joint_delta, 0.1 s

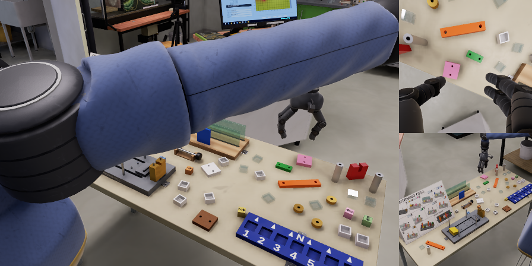R joints 103 50 -121 72 -72 16 14, 863 -583 134, -1 3 -100, -13 99 3, 82, tips 0 -53 177, 15 51 178, -15 52 178. Torso joints 786. Base. Camera -160 -498 727, 81 24 -53, 29 -96 2

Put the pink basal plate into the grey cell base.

R476495488453527503543501t500500500i500500500m500501500 T498 B500500500
